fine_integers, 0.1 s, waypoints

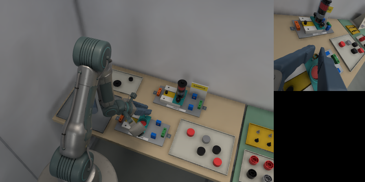R 506 -36 93, 64 -47 -61, -49 -86 15, 15. Base. Camera -148 -421 1261, 50 35 -79, 55 -84 -2
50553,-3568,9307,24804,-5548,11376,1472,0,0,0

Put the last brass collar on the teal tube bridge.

50159,-3420,8661,24725,-5494,11400,1011,95,56,-1
